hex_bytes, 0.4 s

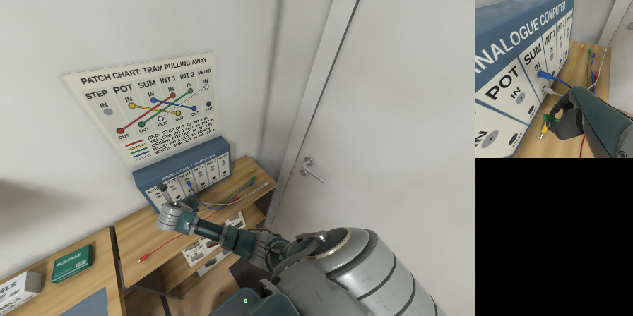R -244 659 353, -53 80 27, 71 24 67, 1, tips 15 36 124, 16 58 125, 7 45 62, -10 43 56, -22 42 51. Base. Camera 735, 0 71 70, 100 0 0

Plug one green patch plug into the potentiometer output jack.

86582588C76282B949FE6800800800800800800800800800800800800800800800800800800
